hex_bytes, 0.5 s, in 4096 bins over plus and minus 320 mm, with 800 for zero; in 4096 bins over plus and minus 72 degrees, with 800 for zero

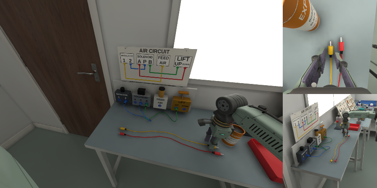R 348 486 289, 6 100 -3, -32 -1 -95, 26. Base. Camera 517, 0 56 83, 100 0 0

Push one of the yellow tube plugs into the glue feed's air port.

7FA7FA84A7F47FA7FFFF3800800800
